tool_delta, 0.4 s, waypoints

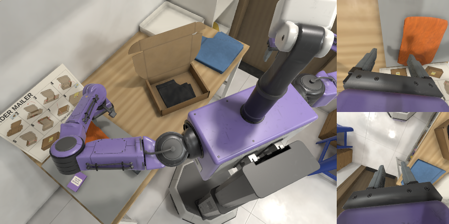R 484 818 709, 0 100 0, -100 0 5, 45. L -328 973 469, -7 100 -7, -75 -10 -66, 85. Base. Camera 1867, -1 89 46, 100 1 0

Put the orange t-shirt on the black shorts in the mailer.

R500500501 L510614522490501490506 B500500500
